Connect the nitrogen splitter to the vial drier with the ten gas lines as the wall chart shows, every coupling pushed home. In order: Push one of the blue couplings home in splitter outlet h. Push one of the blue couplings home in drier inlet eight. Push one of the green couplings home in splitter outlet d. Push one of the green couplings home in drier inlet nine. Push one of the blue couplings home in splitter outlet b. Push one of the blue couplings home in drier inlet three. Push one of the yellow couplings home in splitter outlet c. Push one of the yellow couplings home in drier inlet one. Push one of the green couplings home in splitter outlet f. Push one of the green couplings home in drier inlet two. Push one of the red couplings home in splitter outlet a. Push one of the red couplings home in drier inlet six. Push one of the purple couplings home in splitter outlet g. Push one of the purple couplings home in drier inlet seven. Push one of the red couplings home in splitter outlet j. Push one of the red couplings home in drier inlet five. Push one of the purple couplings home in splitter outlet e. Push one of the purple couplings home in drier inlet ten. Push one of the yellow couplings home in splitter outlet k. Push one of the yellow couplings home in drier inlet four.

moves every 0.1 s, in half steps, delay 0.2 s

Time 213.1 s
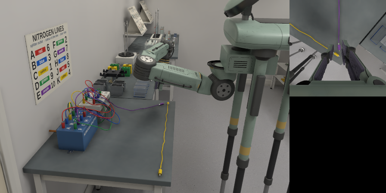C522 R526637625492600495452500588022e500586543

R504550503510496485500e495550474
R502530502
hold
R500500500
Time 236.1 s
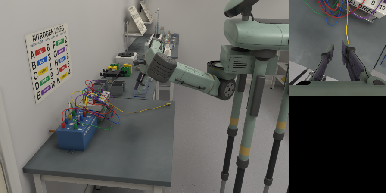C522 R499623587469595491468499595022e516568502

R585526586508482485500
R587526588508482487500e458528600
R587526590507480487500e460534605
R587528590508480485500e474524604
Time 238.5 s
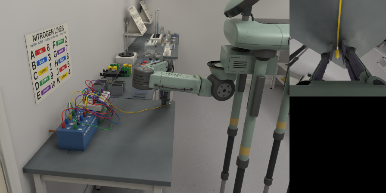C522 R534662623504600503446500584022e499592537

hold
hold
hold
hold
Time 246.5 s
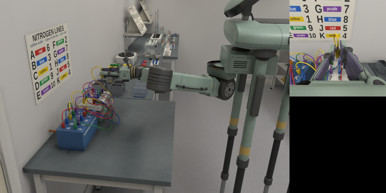C522 R447603590401505512512500599012e516578495

R500502496
R491504477
R483506458
R464516456
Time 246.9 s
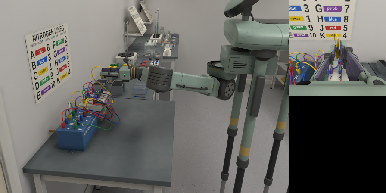C522 R446603588401505512512500599012e517578493

R448526470
R435536492
R435540512
R450544536
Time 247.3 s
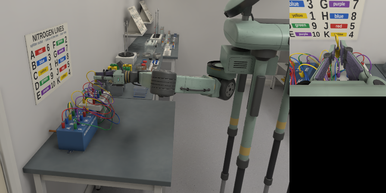C522 R436608582401505512512500599012e518582490

R470540554
R488528572e457520564
R499516577e462512567
R500516568
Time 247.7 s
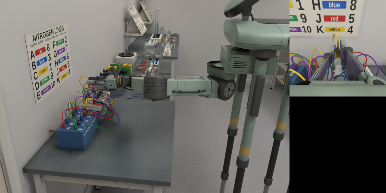C522 R428616592401505512512500599012e510589500

R495526555
R492538535
R494548519
R497546506
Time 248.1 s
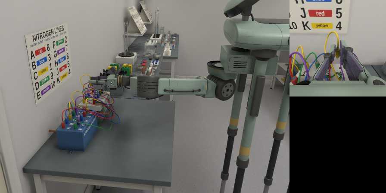C522 R428622604401505512512500599012e504593511

R498540500
R500524498
hold
hold
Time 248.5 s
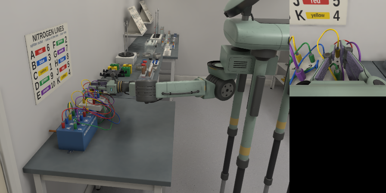C522 R427630605401505512512500599012e503599513

hold
R498506500
R498512502
R500516502
R500520500
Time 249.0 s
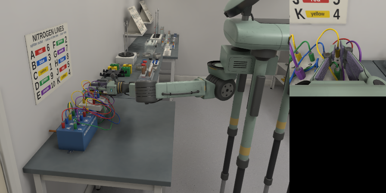C522 R427631605401505512512500599012e503599513

R500524500
R500532500
R498544500
R498554500e495518507
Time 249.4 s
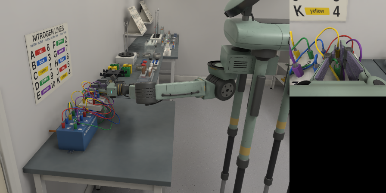C522 R427633605401504512512500599012e503602514

R498554500
R498544500
R498526500
R498506500
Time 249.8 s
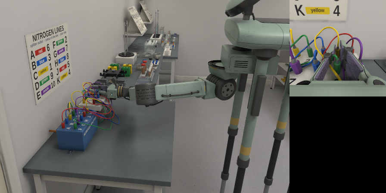C522 R427634605401500512512499599012e503603514

R498500500
R500496500
hold
hold
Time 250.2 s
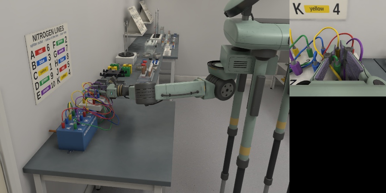C522 R427634605401505512512500599012e503601513

R500496500500500500514
hold
hold
R500502500
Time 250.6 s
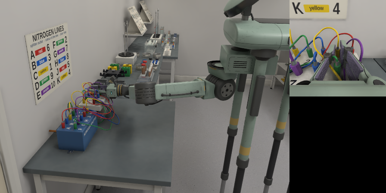C522 R427634605401505512512500599017e503600513

hold
hold
R504500500
R508496499
R512486499
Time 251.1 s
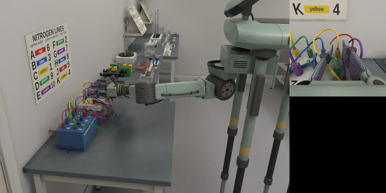C522 R427634605401506512512500599026e503600513

R514472498
R512454499
R508434501
R514422500500500500496
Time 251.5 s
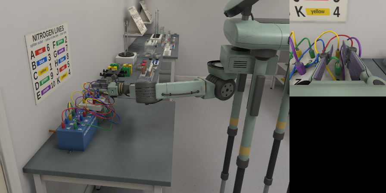C522 R429630604401506512512500599026e504597512

R526424497e511450491
R546438495500500496525e514450486
R568448492499500490500
R585464490498500482500
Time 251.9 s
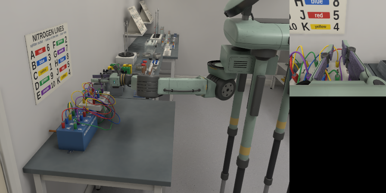C522 R434614604401506513513500599022e506587509

R593484489497498474500
R585500490496498470500
R575510491496498468500
R554510494497500474500
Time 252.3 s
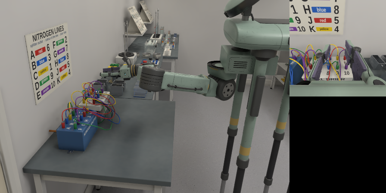C522 R452608602403520512513500599050e510580505

R524506497
hold
R498502500
hold
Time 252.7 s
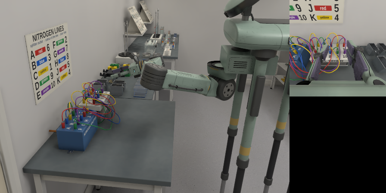C522 R461609601407534512513500599050e510579504

hold
hold
hold
hold
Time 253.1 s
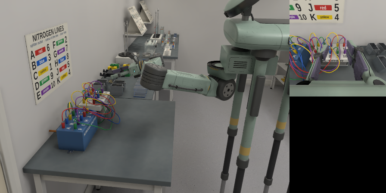C522 R461609601407534512513500599050e510580504

hold
hold
hold
hold
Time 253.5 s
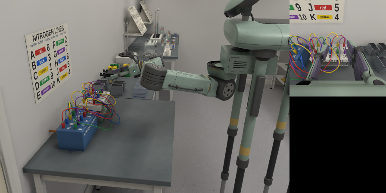C522 R461609601407534512513500599050e510580504

done
